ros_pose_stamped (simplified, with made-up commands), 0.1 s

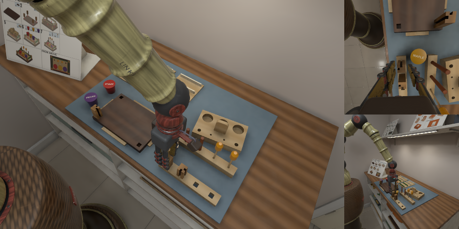R 511 -66 84, 0 0 -100, 91 41 0, 38. Base. Camera 358 -326 695, 32 52 -79, 87 -49 3
pose: {position: {x: 0.5105, y: -0.0660, z: 0.0838}, orientation: {x: -0.545, y: -0.838, z: 0.002, w: 0.000}}
gripper: {position: 0.0381}
base: {forward: 0.0000, left: 0.0000, turn_left: 0.000}

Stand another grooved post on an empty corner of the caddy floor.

pose: {position: {x: 0.5102, y: -0.0662, z: 0.0689}, orientation: {x: -0.545, y: -0.838, z: -0.001, w: -0.002}}
gripper: {position: 0.0121}
base: {forward: 0.0002, left: 0.0000, turn_left: 0.000}
